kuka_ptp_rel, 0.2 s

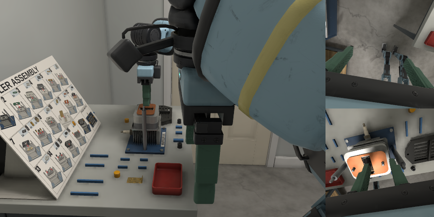R joints 116 51 -81 101 92 -99 52, 511 -279 141, 1 0 -100, -3 -100 0, 41. L joints 130 57 -71 113 -69 115 -118, 411 287 282, 0 0 -100, 0 -100 0, 110. Torso joints 418. Base. Camera 452 575 471, 1 -92 -39, -100 -1 0

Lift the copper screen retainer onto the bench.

R: PTP_REL {A1 -0.32, A2 0.02, A3 -0.14, A4 0.10, A5 -0.28, A6 0.32, A7 0.54}
